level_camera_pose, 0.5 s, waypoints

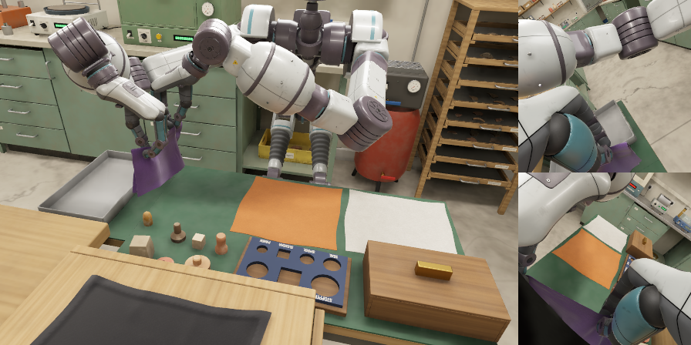R -244 406 747, -5 100 2, 97 5 -22, 0, tips 22 54 151, 26 71 154, 6 62 150. L -214 405 899, -3 100 0, 97 3 -22, 0, tips 22 -54 152, 25 -72 154, 5 -64 152. Camera 576, 1 53 85, 100 -3 0
R439601437495600502597505478000t500500500i500500500m500500500 L447601475497600500597503478000t500500500i500500500m500500500

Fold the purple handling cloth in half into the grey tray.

R423600438489599502597511478000t504529486i503476490m501497499 L431601476491600501597509478000t505468484i504525490m501505498
